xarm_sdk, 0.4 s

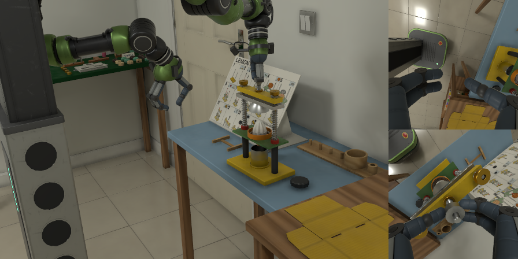R 600 138 307, 13 22 -97, 48 84 25, 21, tips 0 -20 128, 12 18 130, -12 19 130. L 302 156 283, 0 0 -100, 99 13 0, 34, tips 0 27 130, 12 -25 131, -12 -25 131. Base. Camera -228 -1056 732, 41 83 -37, 88 -47 -7
right.set_servo_cartesian([599.6, 138.5, 307.1, 165.3, 0.4, 150.3])
right.set_gripper_position(140)
right.move_thumb(0.0, -19.7, 127.8)
right.move_index(11.5, 17.7, 129.8)
right.move_middle(-11.5, 18.6, 130.1)
left.set_servo_cartesian([302.1, 155.8, 282.6, 179.9, -0.1, 97.4])
left.set_gripper_position(231)
left.move_thumb(0.0, 26.5, 129.6)
left.move_index(11.5, -24.7, 130.7)
left.move_middle(-11.5, -25.0, 130.5)
base.move(0.0, 0.0, 0.0)

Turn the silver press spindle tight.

right.set_servo_cartesian([602.8, 135.8, 306.7, 165.5, 0.1, 88.4])
right.set_gripper_position(40)
right.move_thumb(0.0, -3.8, 118.3)
right.move_index(11.5, 6.2, 124.4)
right.move_middle(-11.5, 6.9, 124.0)
left.set_servo_cartesian([302.5, 155.8, 282.5, 180.0, -0.2, 97.4])
left.set_gripper_position(230)
left.move_thumb(0.0, 26.5, 129.7)
left.move_index(11.5, -24.6, 130.1)
left.move_middle(-11.5, -24.8, 130.5)
base.move(0.0, -0.1, 0.0)
